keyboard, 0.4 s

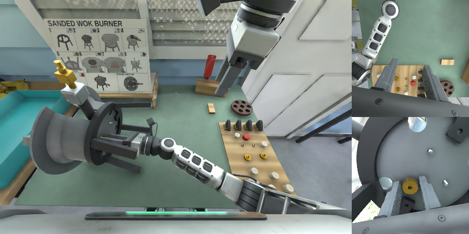R -233 360 187, -98 -19 9, -7 72 69, 32. L 108 171 236, -14 99 3, 22 0 98, 44. Base. Head 0 52. Camera 497, 0 79 62, 100 0 0

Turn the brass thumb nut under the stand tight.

R> s1 i47 e9 l4
